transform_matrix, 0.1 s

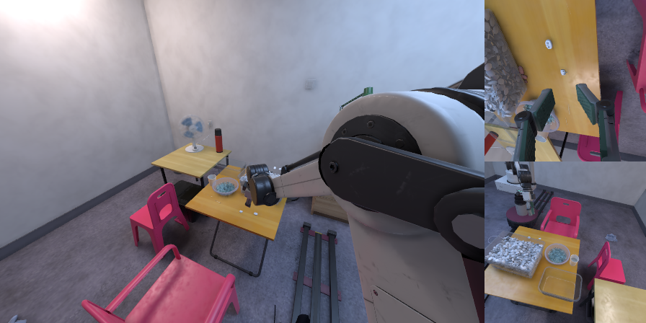R 647 456 185, 32 23 -92, -95 5 -32, 32. Base. Camera 63 237 755, 80 36 -48, 41 -91 0
matrix: 0.029 -0.947 0.321 0.647 -0.973 0.047 0.227 0.456 -0.230 -0.319 -0.920 0.185; gripper: 0.032
base: 0.000 0.000 0.000

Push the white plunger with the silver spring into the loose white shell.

matrix: -0.172 -0.914 0.366 0.658 -0.940 0.263 0.216 0.467 -0.294 -0.307 -0.905 0.172
